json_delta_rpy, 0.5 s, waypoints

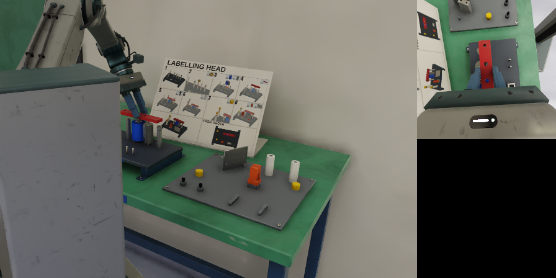R 442 -437 139, -46 -18 -87, -37 93 0, 27. Base. Camera -563 118 497, 72 -60 -36, -62 -78 5

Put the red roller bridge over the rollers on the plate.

{"arm": {"position": {"x": 4.8, "y": -9.1, "z": -2.5}, "rotation": {"roll": -0.1, "pitch": 0.0, "yaw": 0.0}, "grip": 0.16}, "base": {"forward": 0.1, "left": 0.0, "turn_left": 0.0}}
